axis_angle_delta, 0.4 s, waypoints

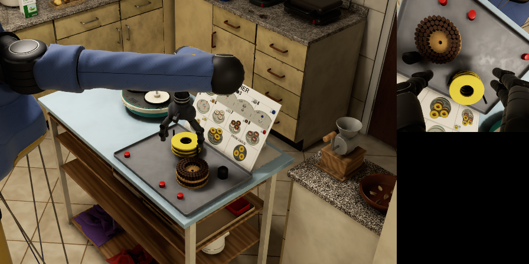R 589 -445 128, 0 0 -100, -14 99 0, 132, tips 0 -78 177, 15 76 179, -15 76 178. Base. Camera -885 -1337 1393, 71 40 -58, 49 -87 1

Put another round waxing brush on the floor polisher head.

position: -6.0 -8.3 -3.1; rotation: -0.01 0.01 -1.00 12.5; gripper: 13.2; thumb: 0.0 -0.1 0.1; index: 0.0 0.0 0.0; middle: 0.0 0.0 0.0
base: 0.0 0.0 0.0
